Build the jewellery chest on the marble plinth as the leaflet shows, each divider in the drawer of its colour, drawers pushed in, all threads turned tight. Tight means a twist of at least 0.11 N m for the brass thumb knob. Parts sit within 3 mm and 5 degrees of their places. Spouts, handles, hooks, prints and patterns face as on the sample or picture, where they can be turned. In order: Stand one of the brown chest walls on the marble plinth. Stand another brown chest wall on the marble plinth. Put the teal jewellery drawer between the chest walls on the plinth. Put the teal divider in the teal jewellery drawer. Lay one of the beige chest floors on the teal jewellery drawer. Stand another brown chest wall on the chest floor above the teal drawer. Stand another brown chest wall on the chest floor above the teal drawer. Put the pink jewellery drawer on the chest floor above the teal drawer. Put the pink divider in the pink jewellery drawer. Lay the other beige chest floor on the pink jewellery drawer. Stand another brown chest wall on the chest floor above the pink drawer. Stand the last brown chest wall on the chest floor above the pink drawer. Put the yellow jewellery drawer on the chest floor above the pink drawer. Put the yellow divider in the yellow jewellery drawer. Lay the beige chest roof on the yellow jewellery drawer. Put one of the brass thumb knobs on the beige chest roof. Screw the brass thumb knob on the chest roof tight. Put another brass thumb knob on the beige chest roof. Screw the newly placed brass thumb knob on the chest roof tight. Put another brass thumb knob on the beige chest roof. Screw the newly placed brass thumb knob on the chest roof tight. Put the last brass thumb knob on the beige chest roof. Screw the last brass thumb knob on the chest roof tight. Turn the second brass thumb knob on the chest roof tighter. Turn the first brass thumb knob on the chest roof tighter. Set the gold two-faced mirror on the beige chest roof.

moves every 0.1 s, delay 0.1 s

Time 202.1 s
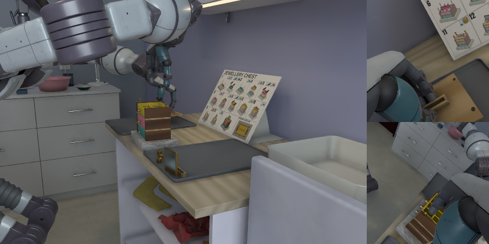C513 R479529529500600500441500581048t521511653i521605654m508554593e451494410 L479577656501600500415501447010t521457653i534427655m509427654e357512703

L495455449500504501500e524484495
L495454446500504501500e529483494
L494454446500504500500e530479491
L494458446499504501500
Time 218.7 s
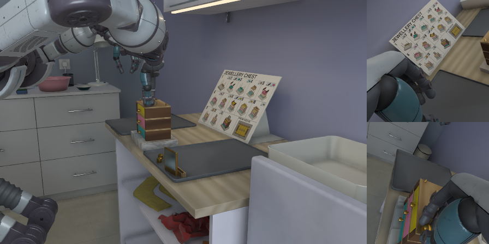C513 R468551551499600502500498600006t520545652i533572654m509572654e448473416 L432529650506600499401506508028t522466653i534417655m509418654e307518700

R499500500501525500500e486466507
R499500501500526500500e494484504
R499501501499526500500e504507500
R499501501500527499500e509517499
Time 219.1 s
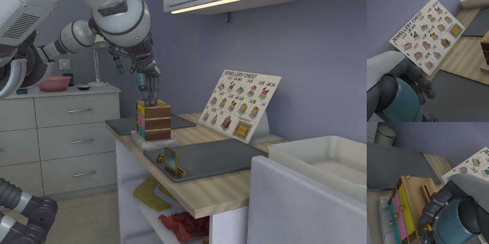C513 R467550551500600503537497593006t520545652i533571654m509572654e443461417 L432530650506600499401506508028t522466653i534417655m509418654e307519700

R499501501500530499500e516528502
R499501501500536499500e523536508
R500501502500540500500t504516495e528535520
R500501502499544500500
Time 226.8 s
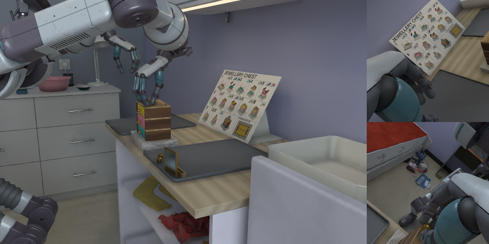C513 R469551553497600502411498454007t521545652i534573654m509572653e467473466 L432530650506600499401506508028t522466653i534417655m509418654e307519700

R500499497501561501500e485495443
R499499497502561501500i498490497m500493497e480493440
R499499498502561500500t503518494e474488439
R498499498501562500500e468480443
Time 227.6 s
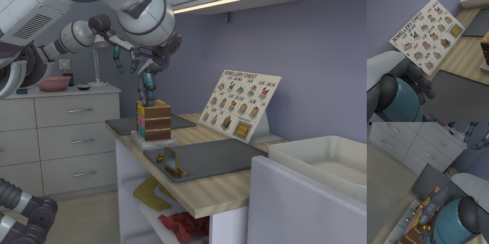C513 R468550551503600504461498592006t521545652i534573655m509571654e449461427 L432530650506600499401506508028t522466653i534417655m509418654e307519700

R498499500501529499500e478470497
R498499500501523499500t502512496i498493497e485481498
R499500500500520499500m500496498e492493495
R499500500500520499500t502511497i498494498e495500493
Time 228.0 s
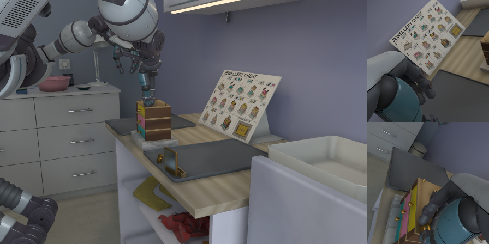C513 R468550551505600503504496600007t521545652i534573654m509571654e440450423 L432530650506600499401506508028t522466653i534417655m509418654e307518700

R498500501500520499500t502513496i498492498e497502494
R498499501500520500500t502514495i498492497m499495498e498501496
R499500501500521500500e500501498
R499500501500523500500t502513496i498492497e504507498
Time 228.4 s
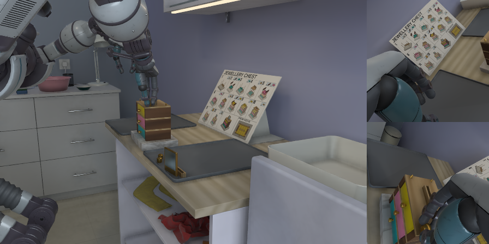C513 R468550551506600502528496596007t521545652i534573654m509571654e440451422 L432529650506600500401506508028t522466653i534417655m509418654e307519700

R499500501500525500500e509516496
R499500501500526500500t503516495e514523497
R499500501500532499500e522533502
R499500502500540499500i498491497e531538514
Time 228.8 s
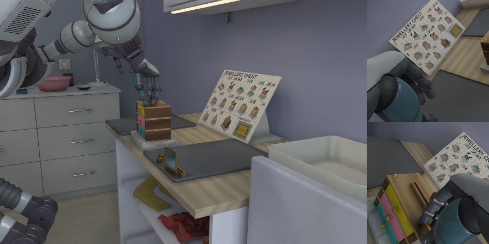C513 R467550551506600501559496580007t521545652i534573654m508571654e443456421 L432529650506600500400506508028t522466653i534417655m509418654e307519700

R499500502500547499500t503514495
R500500503499551500500
R500499503499553500500e520479569
R500499503498556500500e517478576
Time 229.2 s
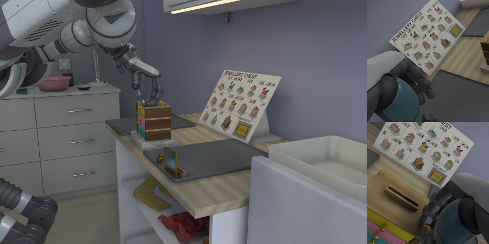C513 R467550552504600499596496527007t521545652i533573654m508571654e454463432 L432529650506600500400506508028t522466653i534417655m509418654e307518700

R501500502498559499500e514481579
R501500502498561500500
R501499502498561500500e506490566
R501499502497552501500e501489552
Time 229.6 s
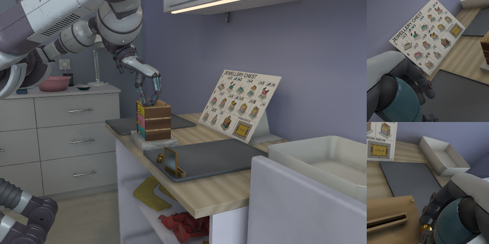C513 R467551553502600498585497447006t521545652i533572654m508571654e460457460 L432530650506600500400506508028t522466653i534417655m509418654e307519700

R501499502497540500500
R501499501498527501500t503516495i499492497
R500499500499517501500
R500499500499509501500
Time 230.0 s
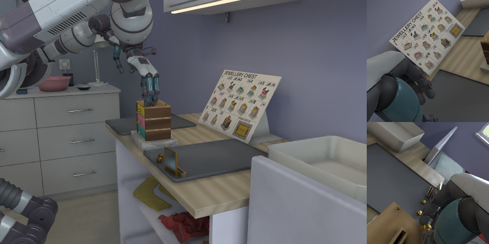C513 R467551553499600496548497412006t521545652i534572654m508571654e460456475 L432530650506600500400506508028t522466653i534417655m509418654e307519700

hold
hold
hold
Rt503512496i498494498m500496498
R500499500500498501500t501504498i499498499m500498499
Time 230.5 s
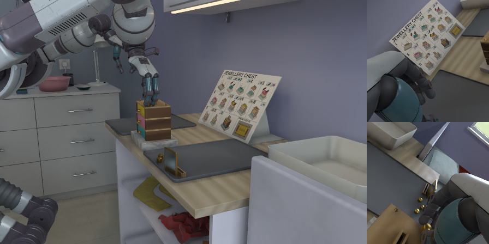C513 R467551553499600496543496410006t521545652i534572654m508571654e461456476 L432530650506600500400506508028t522466653i534417655m509418654e307519700

R500498500500497501500t500499500i500501500m500501500
R500498500500495500500
R499497500500493500500m500501500
R499497500500486501500t501500500i500501500m500501500
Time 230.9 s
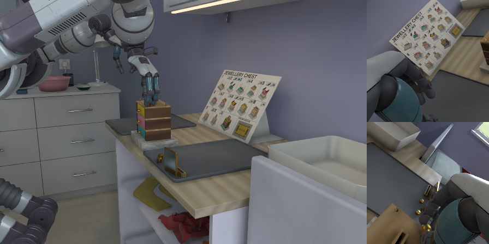C513 R468550553500600496548496412010t520543653i534574654m508573654e461456476 L432530650506600500400506508028t522466653i534417655m509418654e307519700

R499498499499478501500t500498500i500503500m500502500e496494488
R498499499500465500500t500496500i500504500m500504500
R498500498500452500500e494497461
R498500497500444500500t500497500m500503500e500517442
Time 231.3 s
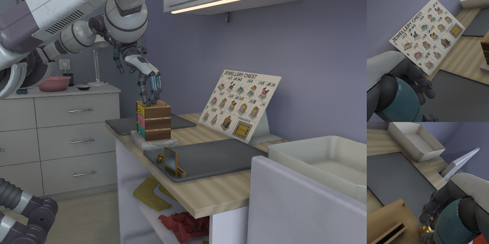C513 R467549553501600495577496436016t520540653i534577654m508576654e459454470 L432530650506600499401506508028t522466653i534417655m509418654e307519700

R498500497501442500500t501498500
R500501496501442501500i500501500m501501500
R500500497501443500500e486528421
R500500497501446500500t500499500e482529427
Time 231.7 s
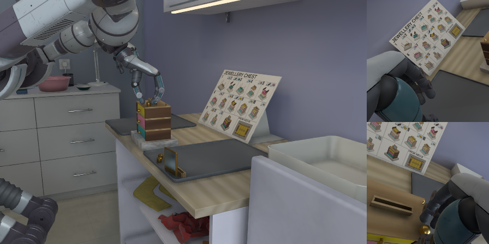C513 R467549552505600495599496512020t521538653i534578654m509578654e458462445 L433530650506600499401506508028t522466653i534417655m509418654e307519700

R500500498502450500500e479525436
R501500498502455501500
R501500498502461501500
R502500498501464501500
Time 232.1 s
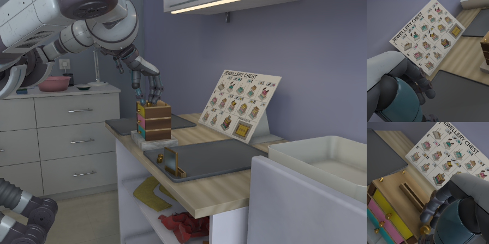C513 R467549552507600499569496572021t521537653i534579654m509579654e451471421 L432529650506600499401506508028t522466653i534417655m509418654e307519700

R502501499501466501500e491513479
R502500499501468502500
R502500499501469502500e502526490
R502500500501468501500e509544492
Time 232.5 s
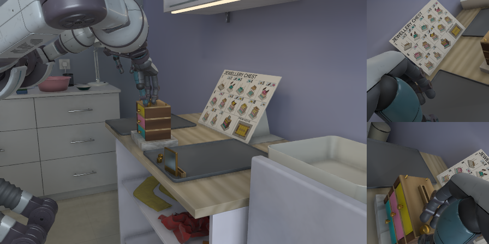C513 R467549551507600502529496596021t521537653i534579654m509579654e448477412 L432530650506600499401506508028t522466653i534417655m509418654e307519700

R502501499501467501500e513551498
R502501499500466502500
R502500500500463502500
R501501501500460501500e519525522
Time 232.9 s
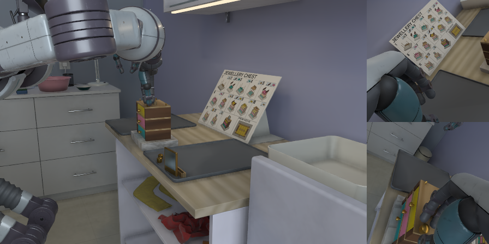C513 R468549551505600505483496598021t521537653i534579654m509579654e452493411 L433529649506600500401506508028t522466653i534417655m509418654e307519700

R501501502499456501500
R502500502499451501500e527519543
R502500502499445501500e529514553
R501500502499443501500
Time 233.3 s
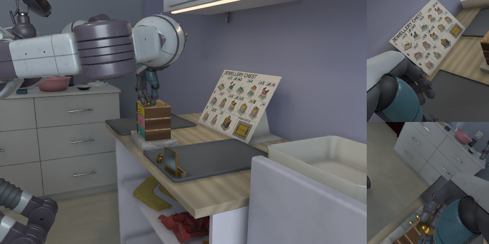C513 R469549551502600507427497568021t521537653i534579654m509579654e460503423 L432529650506600500400506508028t522466653i534417655m509418654e307519700

R500500503498442501500e526505564
R500500504498442501500e521492563
R500499504498442500500e517487563
R499499503498442500500e510469556
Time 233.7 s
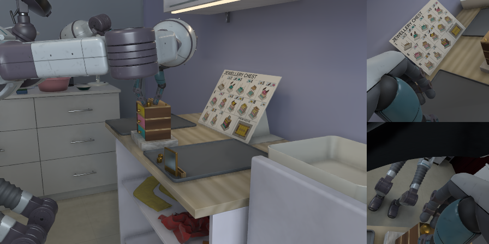C513 R469549552497600506400498494021t521537653i534579654m509579654e470505445 L433530650506600500400506508028t522466653i534417655m509418654e307518700

R498500503498442500500e503446553 Le500499500
R498499503498442499500e494427549
R497500502498444499500e488429544
R498499501498453499500e489451531
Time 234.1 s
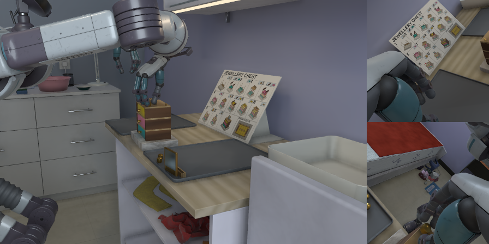C513 R468550553495600502436498423021t521537653i534579654m509579654e472487466 L432530650506600500400506508028t522466653i534417655m509418654e307518700

R499501500498463499500e494477518
R500503499499475500500e495484511
R500502499499485500500e493479508
R499501500500493499500
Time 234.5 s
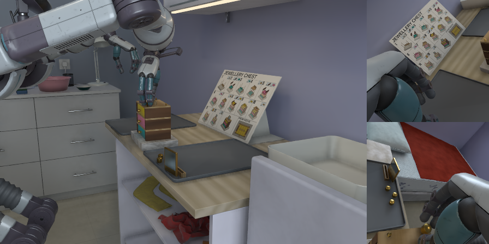C513 R468551553495600498478497403021t521537653i534579654m509579654e468473475 L433530650506600500400506508028t522466653i534417655m509418654e307518700

hold
R500500500500500500500
hold
Ri500499500m500498500
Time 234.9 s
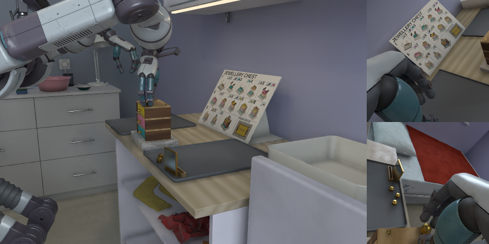C513 R468551553496600498482497402021t521537653i534579654m509579654e467470476 L432530650506600500400506508028t522466653i534417655m509418654e307518700

R500500500500501500500t500503500i500496500m500495500
hold
R500499500500502500500t500503501i500496500m500495500
R500499500500503500500t500503501i500496500m500500499
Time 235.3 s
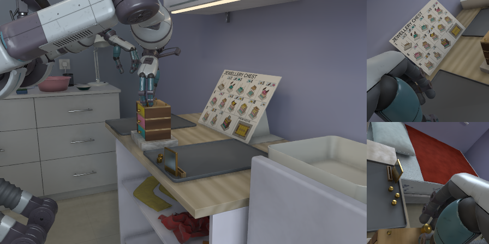C513 R468551553496600498481497402015t521540653i534575654m509575655e467470476 L432530650506600500401506508028t522466653i534417655m509418654e307518700

R500500500500505500500t500503500i500496500m500501499
R500500501500508500500t500501500i499500500m500499500
R501500500500515500500t501506498i499498499m500495499e499498499
R501500500500524500500t501511496i499495498m499492498
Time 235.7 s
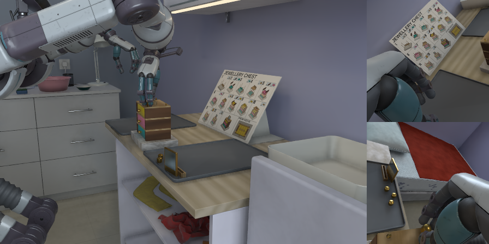C513 R468550553496600498468497405010t521543653i534573654m509574654e467470475 L432530650506600500400506508028t522466653i534417655m509418654e307518700

R501500499500540500500t501509497i499496498m499494498e500502487
R501500498500553500500t501510497i499495498m500494497e500505475
R502500498501560500500t501511497i498494498m500494498e497502464
R501500497501561501500t501513496i498492498m500493497e494500456
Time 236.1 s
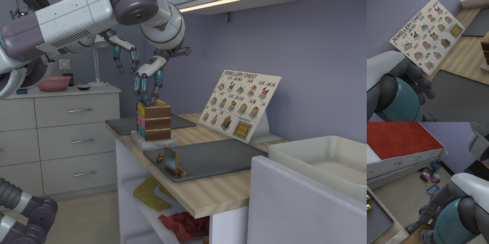C513 R468551553497600500422498437007t522545652i534573654m509571654e467471470 L432530650506600499401506508028t522466653i534417655m509418654e307518700

R500499497501560501500t501515495
R500500497501559500500t502518493i498490496m499491495e491513440
R500500497501559500500m499491496e485509436
R499500497502560500500t501516494m500492496e476497435
